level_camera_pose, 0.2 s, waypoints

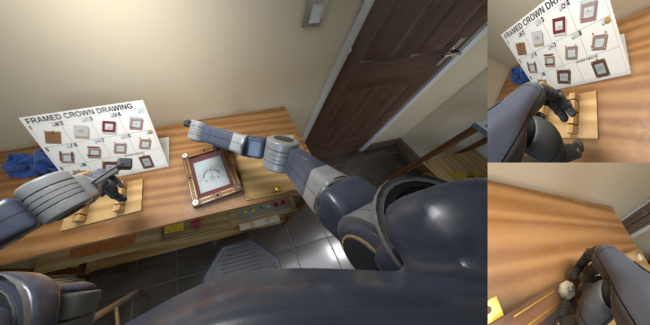R -107 635 505, 0 100 0, 57 0 82, 20, tips 17 22 106, 17 71 108, 6 44 72, -10 42 61, -22 40 55. L -377 467 191, 0 100 0, 68 0 -73, 35, tips 15 -22 124, 24 -71 125, 7 -72 125, -10 -40 66, -21 -39 60. Base. Head -13 57. Camera 1467, 0 84 54, 100 0 0
R473659376500600500557500582020t500500500i500500500m500500500r500500500l500500500 L406617298500600500568500427035t500500500i500500500m500500500r500500500l500500500 B500500500 E500500

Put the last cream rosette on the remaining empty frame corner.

R473655376500600500557500582020m500500501r500500502l501499502 Lm500499500l500500499
